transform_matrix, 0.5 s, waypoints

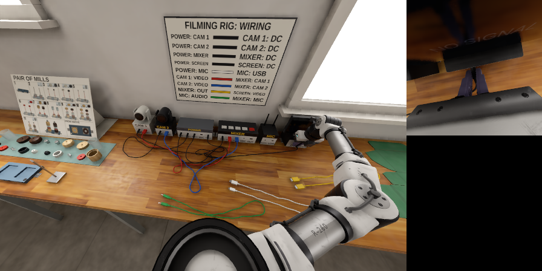R 820 -451 898, 36 -1 -93, 0 -100 1, 10. Base. Camera 252 10 1465, 71 8 -70, 12 -99 0
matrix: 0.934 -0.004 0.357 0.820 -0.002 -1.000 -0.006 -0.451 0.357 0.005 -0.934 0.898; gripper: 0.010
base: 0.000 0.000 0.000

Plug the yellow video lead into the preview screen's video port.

matrix: 0.939 0.004 0.345 0.816 0.006 -1.000 -0.003 -0.451 0.345 0.005 -0.939 0.904; gripper: 0.023
